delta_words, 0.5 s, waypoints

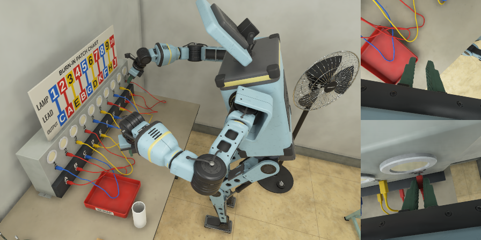R -264 870 1314, -48 87 13, 26 0 97, 11. L -143 810 695, -5 97 24, 96 -2 27, 22. Base. Camera 1016, 3 67 74, 100 -5 0

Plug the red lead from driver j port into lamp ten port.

R left 10 away 3 cw 1 tipleft 1 close 11 L left 1 B500500500
